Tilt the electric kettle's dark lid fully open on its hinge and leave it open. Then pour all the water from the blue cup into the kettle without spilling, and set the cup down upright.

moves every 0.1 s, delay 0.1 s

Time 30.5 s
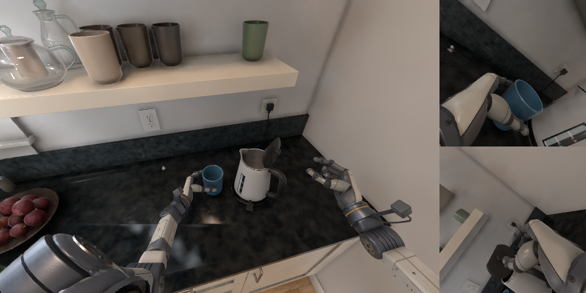C541 R576599341425492565566497575026t515518624i515575625m506544574r490540566l478539559e596588228 L487656369587522543544500410096t515512623i521398625m504394626r487393622l472395602e457616268

L468482483e460495477
L474485486
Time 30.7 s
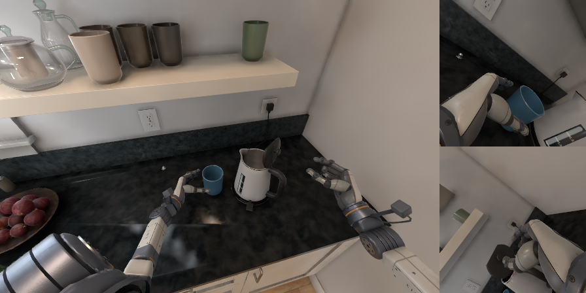C541 R576599341425492565566497575026t515518624i515575625m506544574r490540566l478539559e596588228 L479652366587523543544500410096t515512623i521398625m504394626r487393622l472395602e448615262

L481489491
L488493495
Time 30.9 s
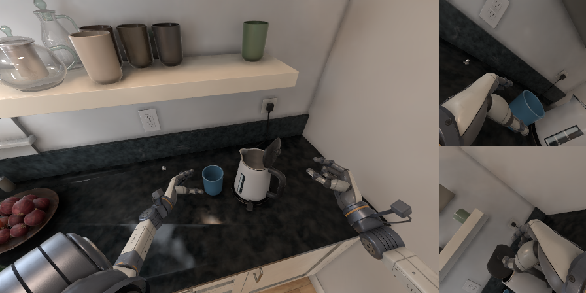C541 R576599341425492565566497575026t515518624i515575625m506544574r490540566l478539559e596588228 L474649363587523543544500410096t515512623i521398625m504394626r487393622l472395602e443614259

L494497498
hold
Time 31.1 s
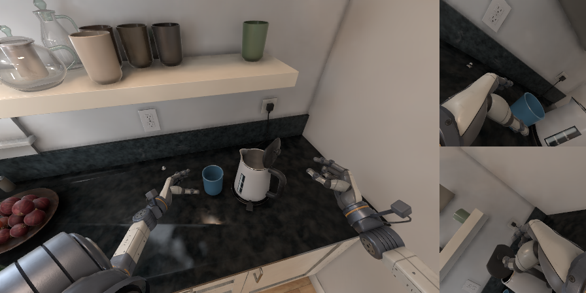C541 R576599341425492566566497575026t515518624i515575625m506544574r490540566l478539559e596588228 L472648362587522543544499410096t515512623i521398625m504394626r487393622l472395602e442614258

L500500500
hold
